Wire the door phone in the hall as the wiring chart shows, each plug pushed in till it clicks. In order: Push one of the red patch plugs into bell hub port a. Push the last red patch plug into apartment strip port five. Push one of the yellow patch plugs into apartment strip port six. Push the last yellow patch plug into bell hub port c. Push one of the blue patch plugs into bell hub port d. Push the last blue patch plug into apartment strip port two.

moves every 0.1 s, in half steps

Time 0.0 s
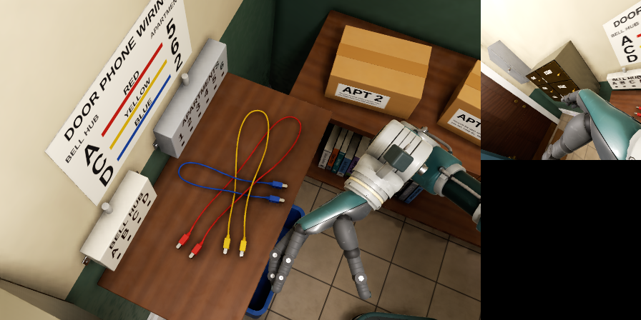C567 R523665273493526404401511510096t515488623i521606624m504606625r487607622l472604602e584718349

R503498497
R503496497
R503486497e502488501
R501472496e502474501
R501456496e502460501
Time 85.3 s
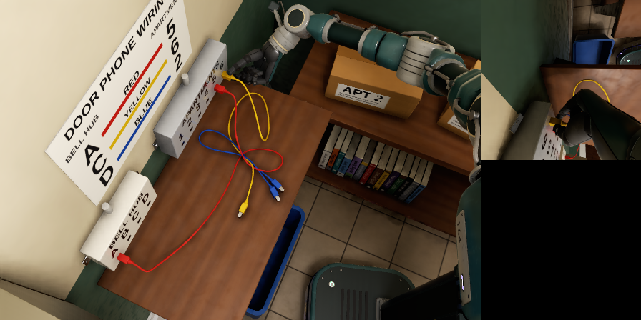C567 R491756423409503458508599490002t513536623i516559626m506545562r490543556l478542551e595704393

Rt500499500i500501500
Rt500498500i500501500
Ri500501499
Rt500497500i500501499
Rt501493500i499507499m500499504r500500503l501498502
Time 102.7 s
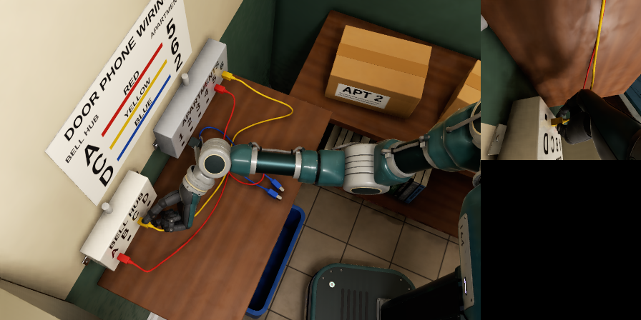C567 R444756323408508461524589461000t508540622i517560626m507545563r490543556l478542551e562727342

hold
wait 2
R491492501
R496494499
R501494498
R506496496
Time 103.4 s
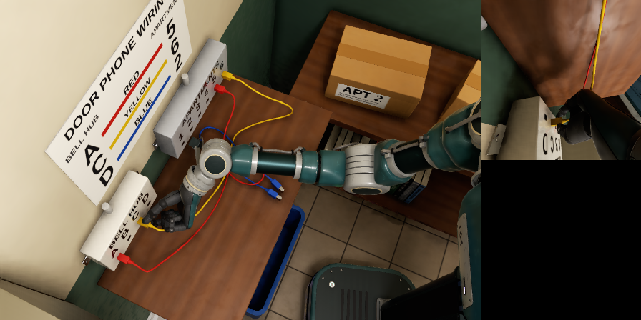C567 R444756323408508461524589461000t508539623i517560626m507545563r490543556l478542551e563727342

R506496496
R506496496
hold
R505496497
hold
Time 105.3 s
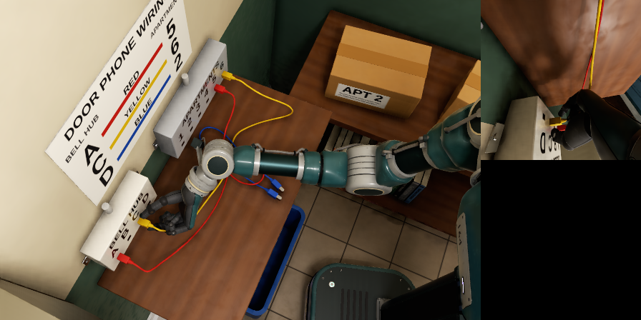C567 R445756323408507462523589461015t515526624i515568625m506543575r490541565l478539559e565728341

R511498499
R527496507
R543490516507494504500
R551482523515484511500
R549476523523474518500m500501501
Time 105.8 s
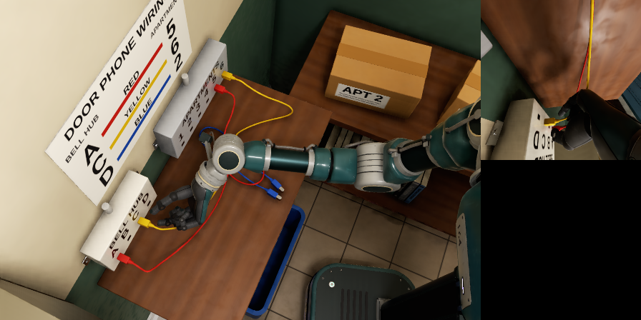C567 R452754326410506458522592467014t515526624i515568625m506543574r490540566l478539559e571730345

R542474518529468522500e531496554
R534474511532464523500
R530478506532464523500
R529480501532462525500
R530484497532460523500
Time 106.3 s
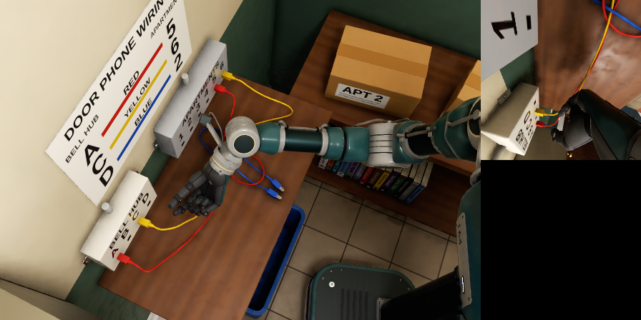C567 R461748328426504433508600497015t515526624i515568625m506544575r490540566l478539559e577728357

R533488496530460523500
R533490494529460522500
R536494493527458521500
R537496491527458519500
R539500492525456519500
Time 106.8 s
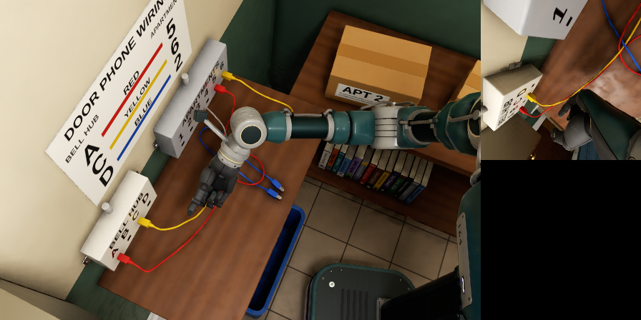C567 R471746327453512413485597521015t515526624i515568625m506544575r490540566l478539559e580724366

R539502490525456521500
R543506491523456520500
R545508492522454518500
R548510495522454518500
R548512495520452517500
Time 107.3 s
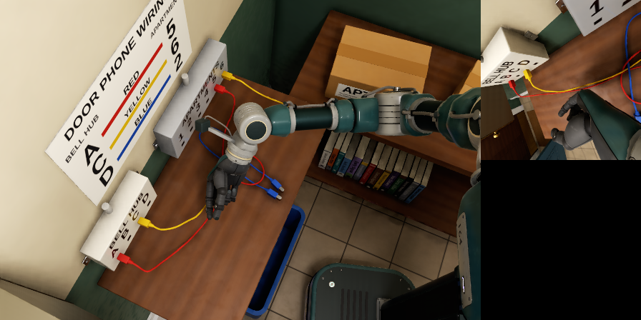C567 R482748325487525404459587528015t515526624i515568625m506544575r490540566l478539559e582720373

R552516496518452516500
R551516498515452518500
R554518501513452517500
R556518504511450516500
R557520506510450516500
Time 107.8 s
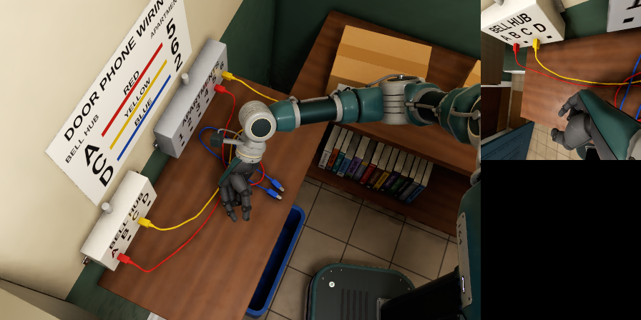C567 R497753325523538410437576516015t515526624i515568625m506544575r490540566l478539559e584717379

R558520509508450515500
R559522513503450516500
R558522517501450515500
R557522519499452516500
R554520522496452518500
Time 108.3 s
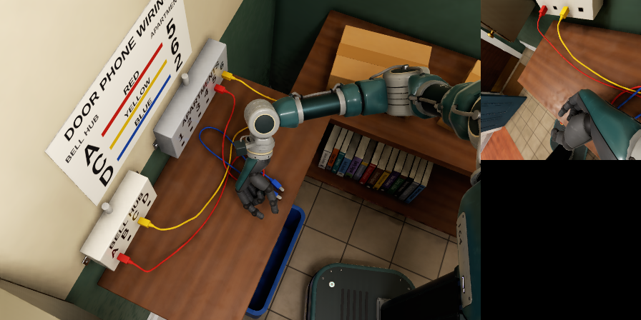C567 R513759330552546428426566487015t515526624i515568625m506544575r490540566l478539559e587714383

R553522526492454518500
R548522528487456519500
R543520531485458520500
R535518535484462522500
R527518538482466528500
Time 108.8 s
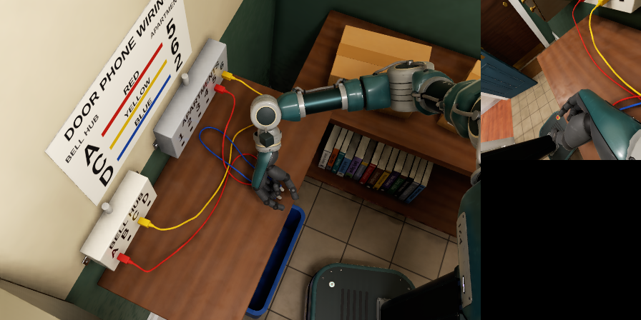C567 R525765339568550446427549453015t515526624i515568625m506544575r490540566l478539559e589713385

R519518540481470532500
R507516542480476536500
R494516542481482538500
R480512542486488542500
R470508539493492542500
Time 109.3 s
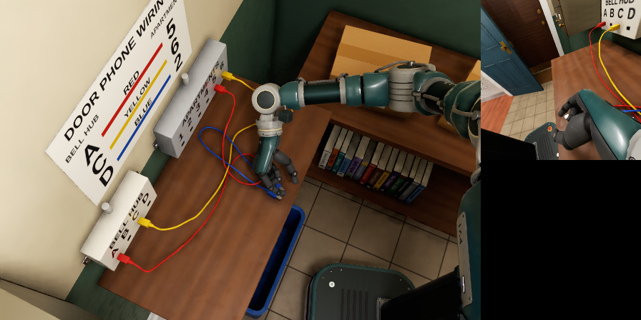C567 R525769350560562450427516433015t515526624i515568625m506544575r490540566l478539559e589713384

R467508531498496537500
R469510524503498530500
R479510512504500520500
R492510506
R500508500
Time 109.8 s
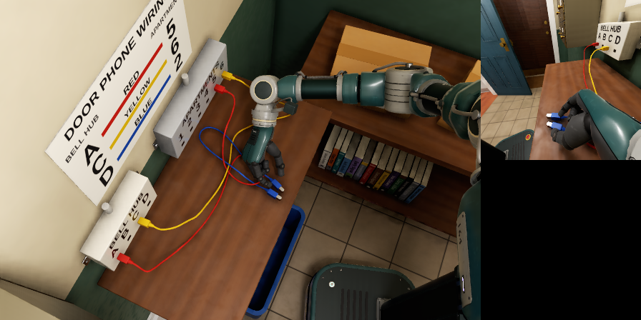C567 R518773356546574451427500432015t515526624i515568625m506544575r490540566l478539559e587714383

hold
hold
hold
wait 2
R498504506
R498508514500502500500
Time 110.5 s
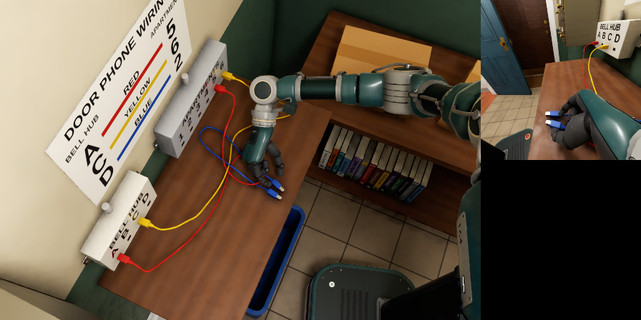C567 R517774357546574451427500432015t515526624i515568625m506544575r490540566l478539559e587714383

R497510510
R499508502
R501510498
R501512498
R501512496
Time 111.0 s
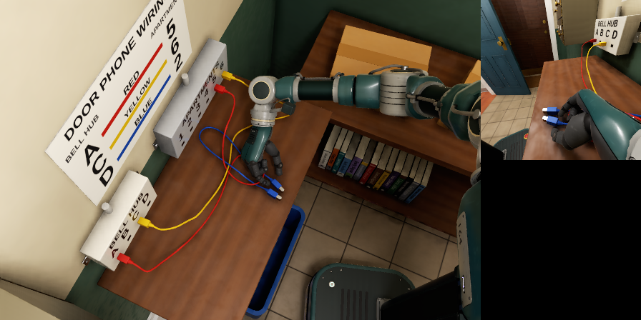C567 R517777358545574450426500432015t515526624i515568625m506544575r490540566l478539559e585715382

R503510497
hold
R503500497
R502500494
R502500492
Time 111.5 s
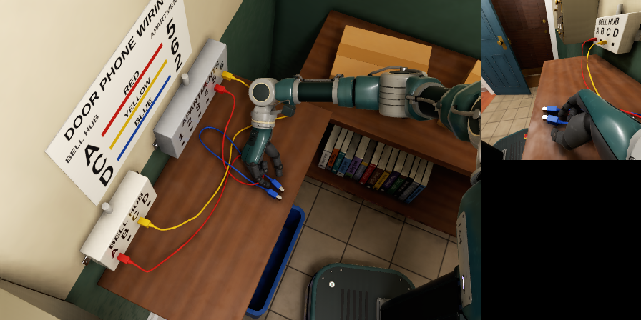C567 R517778358545574451426500432015t515526624i515568625m506544575r490540566l478539559e584715381

R504502489
R504502489
R503502490
R502500492
hold
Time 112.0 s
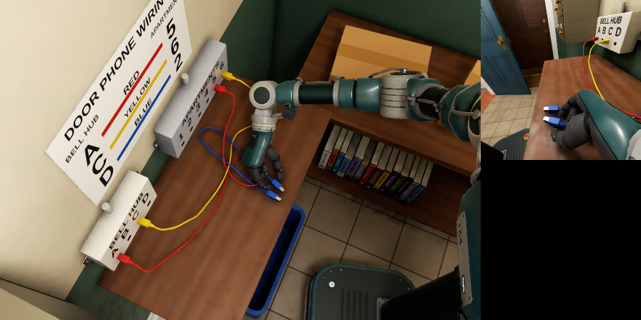C567 R517779356545574451426500432015t515526624i515568625m506544575r490540566l478539559e585716381

hold
hold
hold
Rt499504500i500497500
hold
Ri500496500
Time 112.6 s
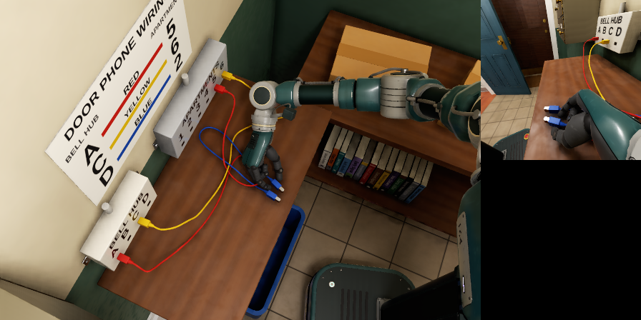C567 R517779356545574451426500432011t516529624i515565625m506544575r490540566l478539559e585716381

Rt499504500i500496500
Rt499504500i500496500
Rt499504500i500496500
Rt499504500i500496500
Rt499505500i500496500
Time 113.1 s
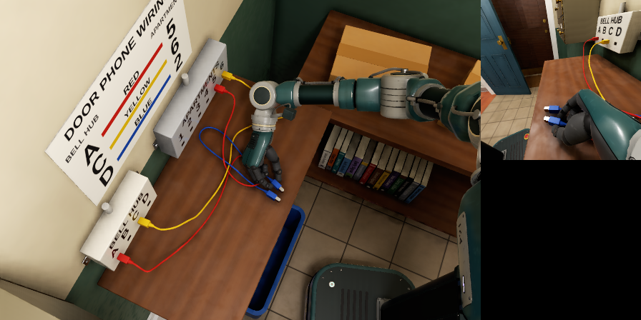C567 R517779356545574451426500432005t516533625i516560625m506544575r490540566l478539559e585716381

Rt499505500i500496500
Rt499504499i500497499m500500499
Rt500511496i502490496m500500497r500501498l501500498
Rt501518493i503483493r500500497
R503490497t500514495i502487495m500500497l501500497
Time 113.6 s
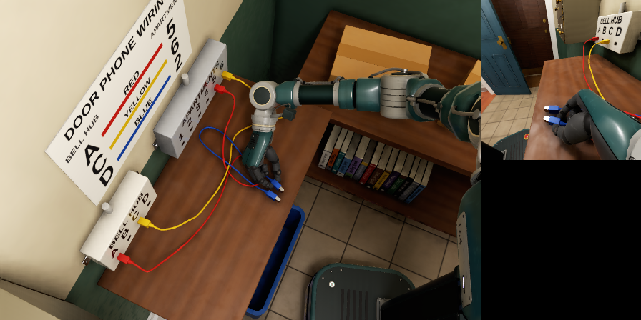C567 R517779356545574451426500432002t516535624i516558625m506544572r490540564l479539558e585716381

R506474500t500508498i501493498m500500497r500500497
R511450504501504498500m500500497r500500497l501500498
R518430508502512494500m500500497l500500498
R518418510502522488500t500508497m500500497r500500497l500500498
R511414510502532482500t500509497i501491497m500500497l500500498
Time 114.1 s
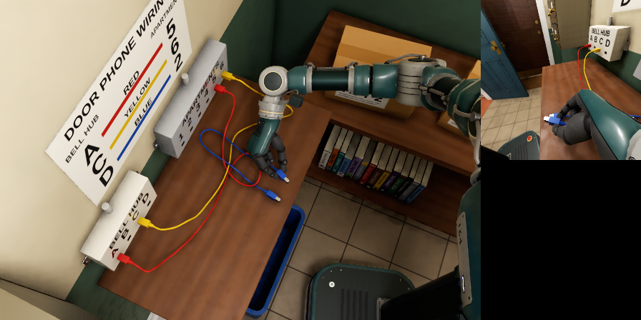C567 R520763358544573447420505441002t516534624i516559625m507544568r490540560l479539554e594712387

R500420506501538477500t500508497i501492497m500500497r500501497l500501498e541462537
R491430503502542475500t501510497i502490497m500500497l500501498
R485440501500544475500t501508498i501492498m500500497
R480448498500544475500m500500497r499501498l500501499
R477456494497544476500l500501499
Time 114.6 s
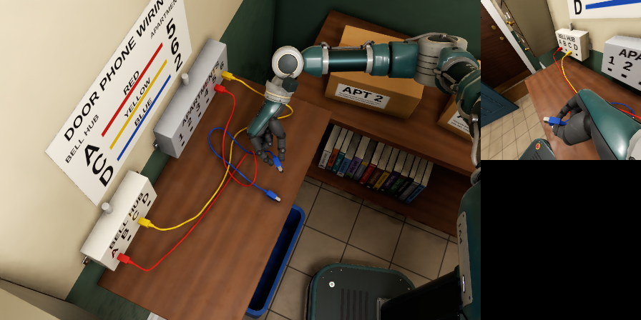C567 R516747359536565433407525474002t515534624i516559626m507545564r490541557l478541552e602703394

R473462493497544478500i501492497
R469466492495546477500r500502499l500501499
R468470489495546477500
R465474486494546479500
R465478486494546481500
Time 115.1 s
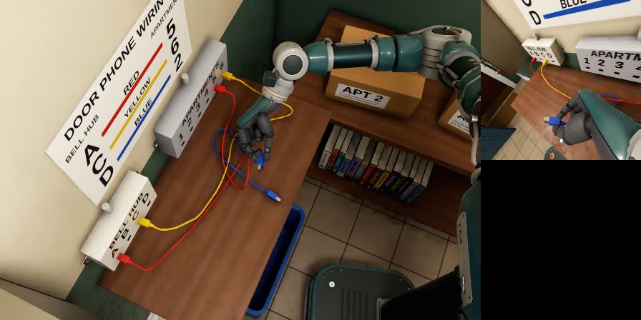C567 R506739356517556419410543510002t515534624i516559625m507545563r490543556l478542551e603700396

R463482486491546482500
R461486483489544482500
R460488481487544483500
R461492479486546485500t502508498
R461494477483546486500
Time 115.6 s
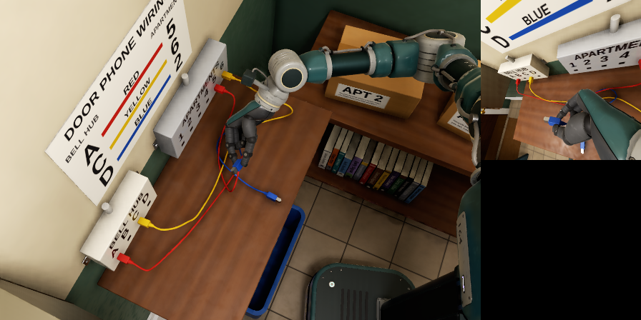C567 R495736352491546412427558537003t516534624i516559625m507545563r490543556l478542551e600702395

R461498477483544486500
R459500476482544486500
R460502474479546487500
R461506472477546488500
R459508472476546490500
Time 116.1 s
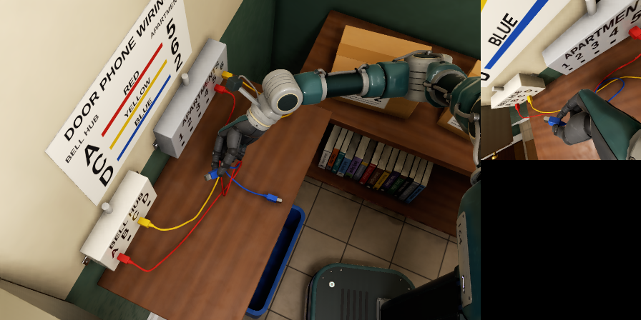C567 R483737346461533414453573549003t516534624i516559625m507545563r490543556l478542551e596710388

R459512470474546489500
R459516470471544491500t501509497
R462518469470544490500t501508497
R463520467467544491500
R463522465465542491500t501509497
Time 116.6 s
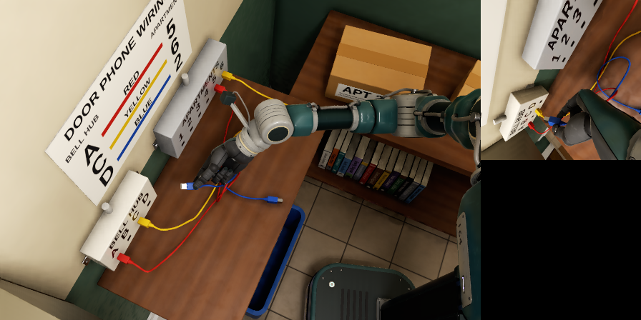C567 R471741339432516429478588541002t516534624i516559625m507545563r490543556l478542551e592723372

R463526465463540490500t501508498
R463530465463540490500
R466536463461538491500
R469538465461534491500
R473538468463530490500t500509498
